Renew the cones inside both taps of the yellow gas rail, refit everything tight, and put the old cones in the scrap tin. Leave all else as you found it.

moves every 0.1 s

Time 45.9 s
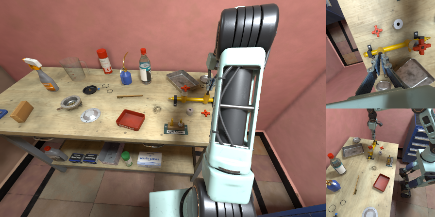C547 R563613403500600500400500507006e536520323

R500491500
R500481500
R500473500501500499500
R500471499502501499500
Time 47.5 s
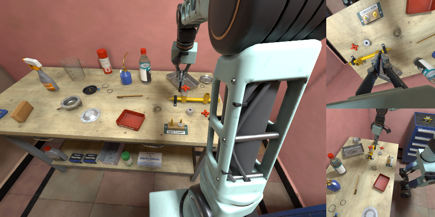C547 R517593389503598518402500517006e522503291

R451500485504502499500
R450499485504502500500
R451499485503503500500
R450500485503502500500
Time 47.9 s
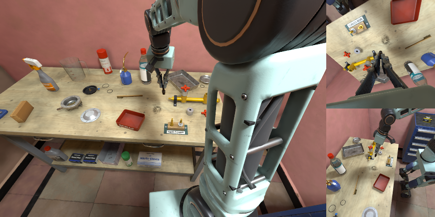C547 R494593382505597523402500521006e518501286

R451500485504502500500
R450500484504502500500
R451500485504502499500
R450501485504502499500
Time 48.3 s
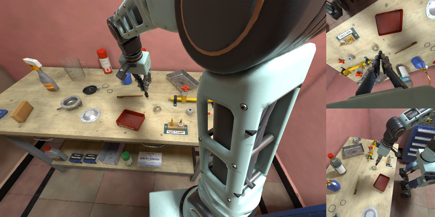C547 R473593375507595529403500524006e514502284

R451506485504503500500
R454513486504503500500e475507503
R462526489504502499500
R473536492504502499500
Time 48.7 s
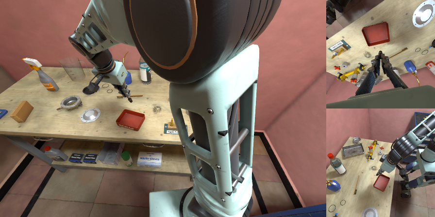C547 R453599369510593535404500528006e504504286

R486539496504502499500
R496536498503502499500
R500528499503502500500
R501518500
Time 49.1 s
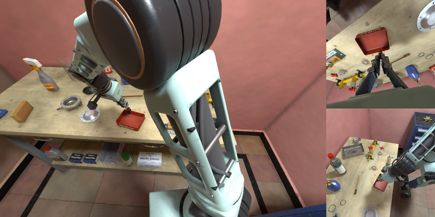C547 R449615368513591539405500532006e496508288

R501507500501500500500
hold
hold
hold
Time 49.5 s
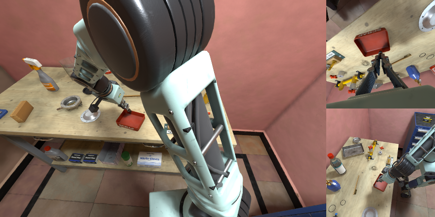C547 R449617368513591540405500532006e495508288

R500508499
R499517498
R498521496
R497519494498501501500
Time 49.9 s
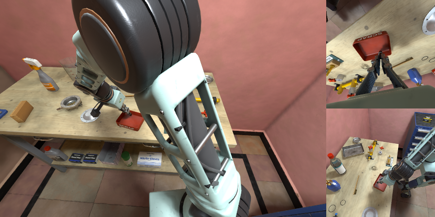C547 R449623367513591540405500532006e493510289

R497516491493501502500
R497512489488500504500
R497513489486500505500
R497515491485500505500
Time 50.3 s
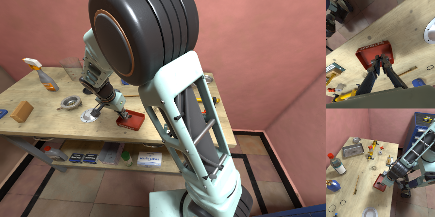C547 R447629362508597524405500532007e493511294

R498516493485500505505
R498516494485500505500
R499514496486500505500
R499511497489500504511
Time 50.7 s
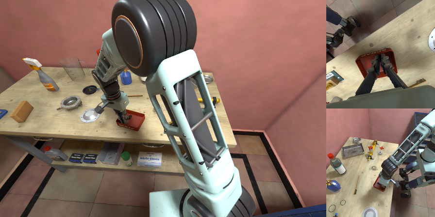C547 R446635360501600503405500533009e495515304

R499506498494500502500
hold
hold
R501500500
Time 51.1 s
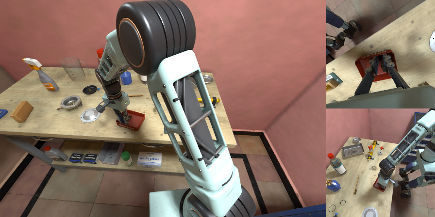C547 R446636360500600500405500532018e495516306

hold
hold
hold
R500489500
R500478500
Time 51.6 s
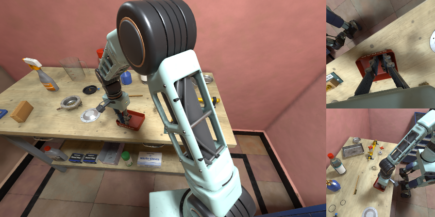C547 R447634359501600500405501533018e496516306

R505473500500499500500
R513474499500497500503
R530481498500496500500
R545488497500495500500
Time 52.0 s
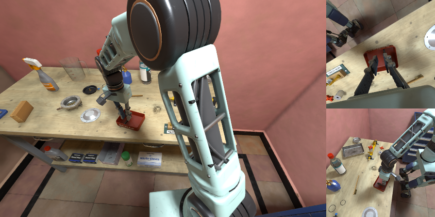C547 R453624359500600501404500529021e503510300

R553492497499495500500
R555493497499495500500
R555493497500495500500
R555493496500495499500
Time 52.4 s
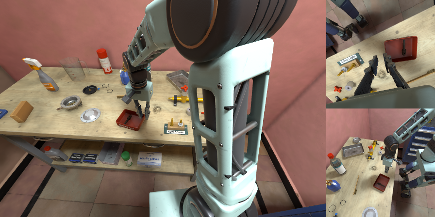C547 R477620358499600501402499521021e514504293

R555494496499495499500
R554494497499495499500
R554494497500495499500
R554494496500495499500
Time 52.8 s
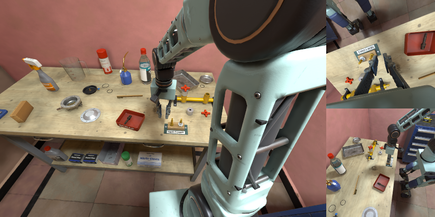C547 R501618356500600500401500514021e523501285

R549496497500495499500
R541500498499496499500
R527505499499497499500
R515509499
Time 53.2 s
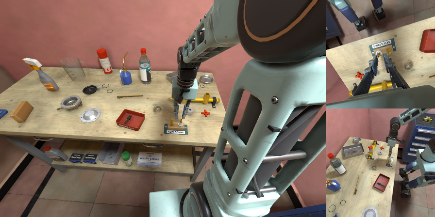C547 R519617355500600500400500507021e526500282

R505507500
hold
R500500500
hold
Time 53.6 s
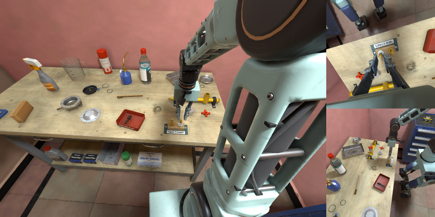C547 R520619355500600500400500507021e526500283

R500501500
R500505500
R500510500
R500511500
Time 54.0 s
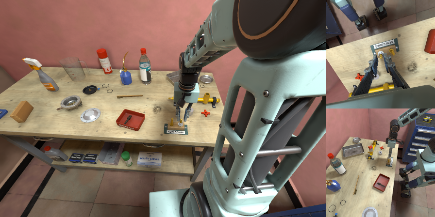C547 R520621355500600500400500507021e526500284

R500509500
R500505500
hold
hold
R500499500500500500479
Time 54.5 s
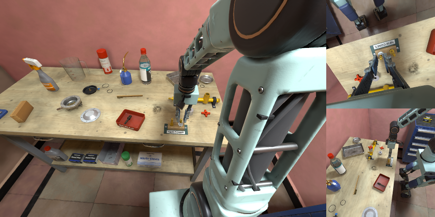C547 R520624355500600500400500507021e526501286

hold
R500500501
hold
hold
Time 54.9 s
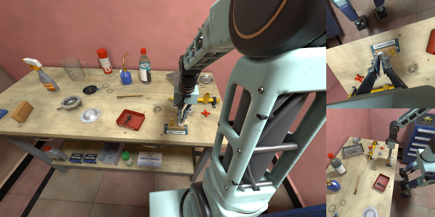C547 R520624355500600500400500507007e526501286

hold
hold
hold
R500493500
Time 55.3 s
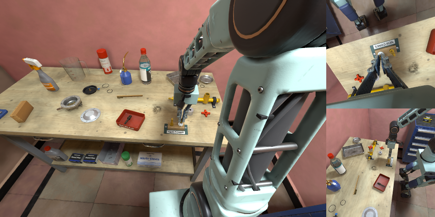C547 R520624355500600499400500507006e526501286

R500485500
R500478499
R500474500
R500464501
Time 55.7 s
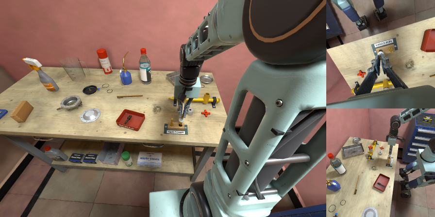C547 R521613355500600500400500507006e527499280

R502456503
R510456511
R520461522
R528474531
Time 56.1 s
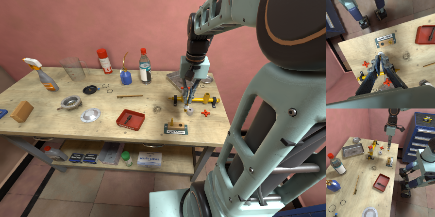C547 R526595362500600500400500507006e528499277

R533486537
R536495539501500500500
R536499540
R537500540
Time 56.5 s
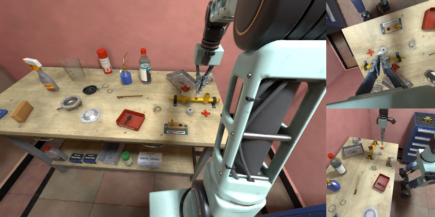C547 R542593379500600500400500507006e529503292

R536500539
R536500539
R535500539
R532503536
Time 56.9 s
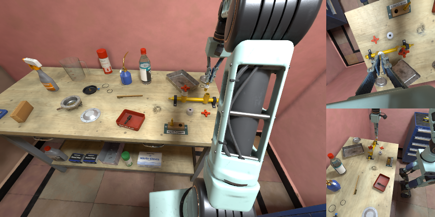C547 R557593396500600499400500507006e534511310

R527508529
R516517518
R506524508
R501522502
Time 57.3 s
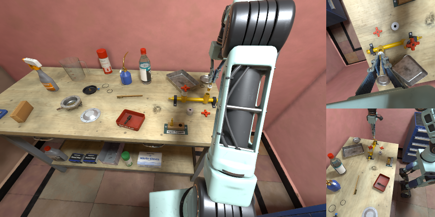C547 R564601403500600500400500507006e538518319

R500516500
R500508499
hold
R499499500
hold
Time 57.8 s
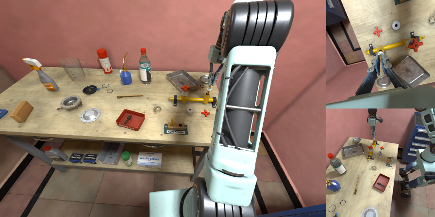C547 R564604403500600500400500507006e538518320

R500500500
R500503500
R500506500
R500508500
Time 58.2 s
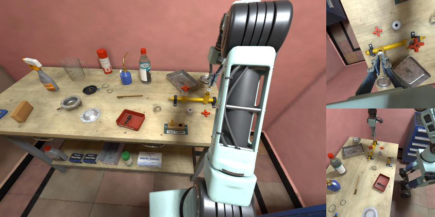C547 R564606403500600500400500507006e538519320

R500509500
R500509500
R500509500
R499508500
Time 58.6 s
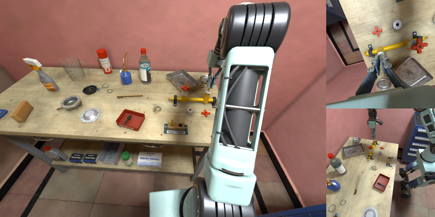C547 R564610403500600500400500507006e538519321

R500508500
R500506500
R500505500
R500503500
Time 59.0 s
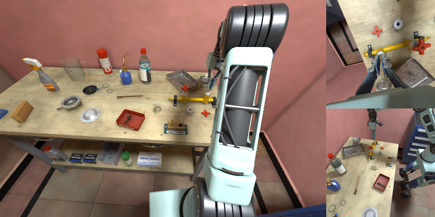C547 R563612403500600500400500507006e538520322

hold
hold
R500501500500500500512
hold
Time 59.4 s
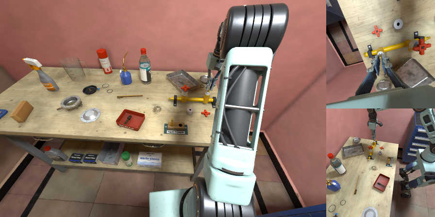C547 R563613403500600500400500507013e538520322

hold
hold
R500495500
R500488500
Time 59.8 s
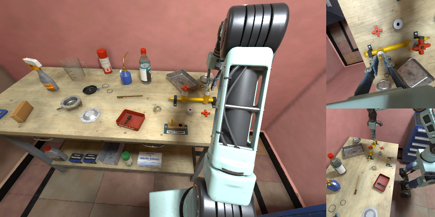C547 R563611403500600500400500507018e538520321

R496484497
R490485493
R480492486500500500533
R471501478
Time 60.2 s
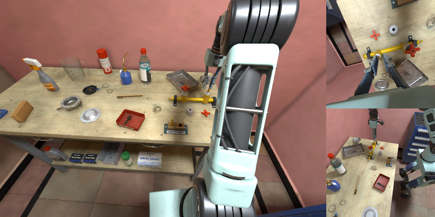C547 R557607398500600501400500507025e536516317

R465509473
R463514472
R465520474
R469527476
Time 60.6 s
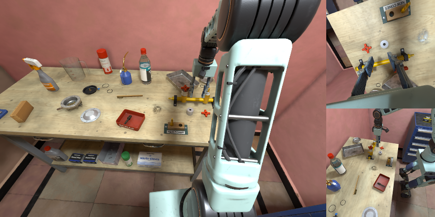C547 R542614387501600501400500507051e530509307

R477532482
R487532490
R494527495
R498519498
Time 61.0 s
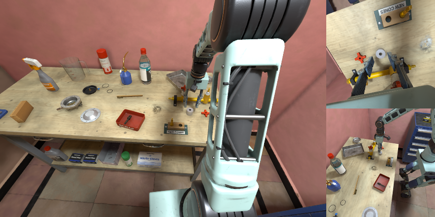C547 R536627382500600500400500507051e528510308

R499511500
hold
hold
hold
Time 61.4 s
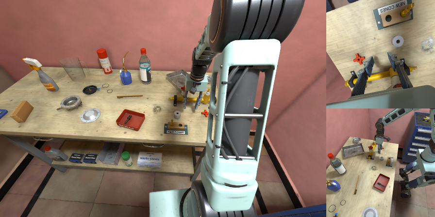C547 R536629382500600500400500507051e528510309

hold
hold
R496494498
R490489496
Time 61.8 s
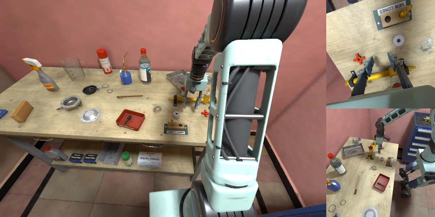C547 R535627382500600500400500507051e528510308

R478490491
R468496486499500500500
R467501486
R473505489
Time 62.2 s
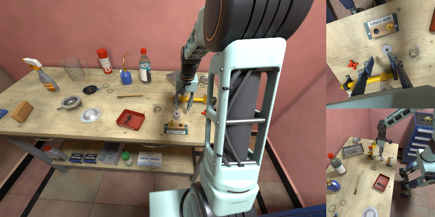C547 R523626377500600500400500507051e524507304

R483508494
R492509497
R497507499
hold
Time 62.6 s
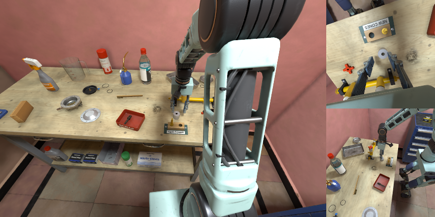C547 R519629375500600500400500507051e523508304

hold
hold
R499493499
R497488499
R494492498
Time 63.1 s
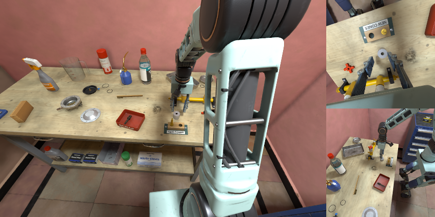C547 R518626375500600500400500507051e523507302

R493501497
R495507498
R498509499
R499507500
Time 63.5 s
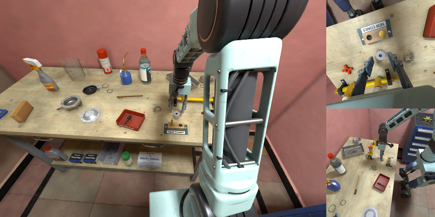C547 R516628374500600500400500507051e522507303

hold
hold
hold
R501509500
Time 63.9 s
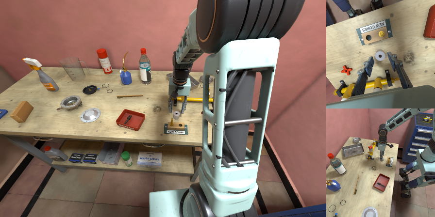C547 R516629374500600500400500507051e522507303

R501518500
R500519500
R500515500
R500508500
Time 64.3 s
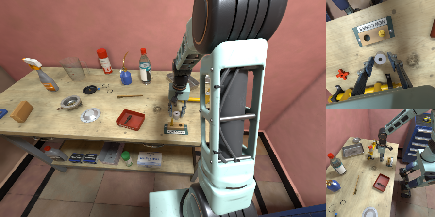C547 R516637374500600500400500507051e521510307

hold
hold
R500500499500500500460
R500501500500500500460
R500500500500500500460
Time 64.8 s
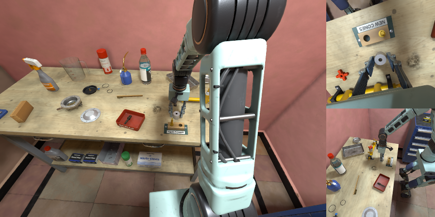C547 R516637374500600500400500507045e521510308

R500500500500500500460
hold
hold
hold
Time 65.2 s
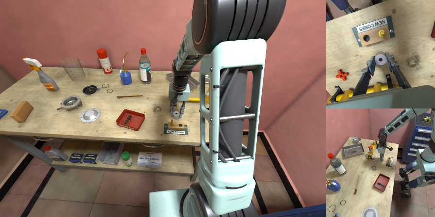C547 R516637374500600500400500507035e521510308

hold
R500491500500487500500
R501480501500474500500
R506469503500464500500
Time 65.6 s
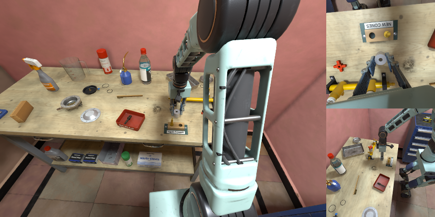C547 R517631374500600500402500481035e523508305

R513463508500458501500
R523463514500455501500
R532468520500454500500
R538475523500454500500
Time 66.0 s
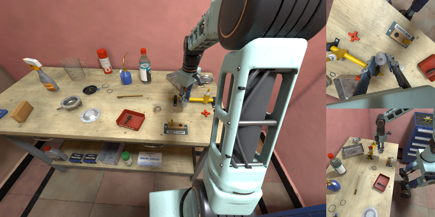C547 R528616381500600500436500423035e529507302

R541479525500454500500
R542482526501454500500
R543482526501454500500
R542482525501455500500
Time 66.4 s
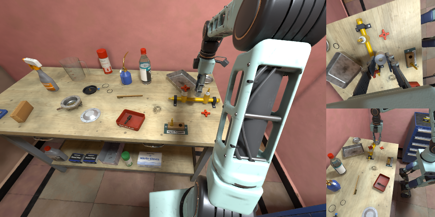C547 R547608392499600500500500400035e539510308

R541482525501455500500
R537486523501454499500
R531492519501455499500
R521503513500460499500
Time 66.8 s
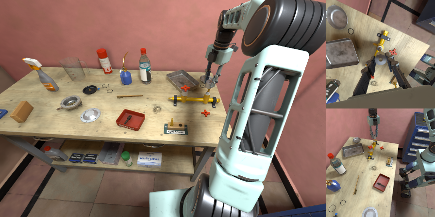C547 R562603402500600500563500422035e548517315

R512513507500468500500
R504517503501482500500
R501515500
R500508499
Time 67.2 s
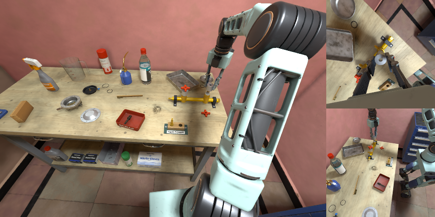C547 R564609403500600500579500439035e552520318

hold
hold
R499500500
hold
R500503500
